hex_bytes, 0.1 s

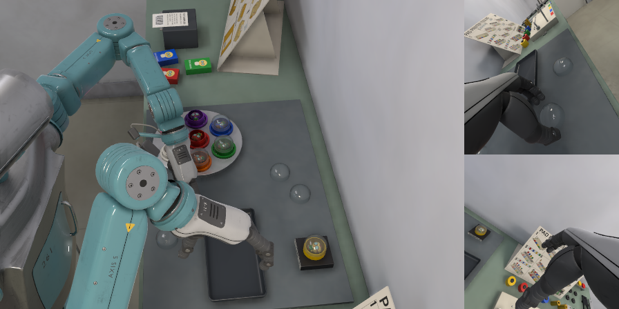R -14 666 393, 0 100 0, 100 0 -7, 96, tips 15 -12 123, 21 106 124, 4 106 125. L -119 1006 767, 0 100 0, -48 0 88, 60, tips 16 -10 124, 21 -84 125, 5 -85 125. Base. Camera 1896, 0 75 66, 100 0 0

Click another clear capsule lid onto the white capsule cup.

8008008008008008000008008008008008008008008008007FF8008318008008007698007C480080083B800800834800800800800
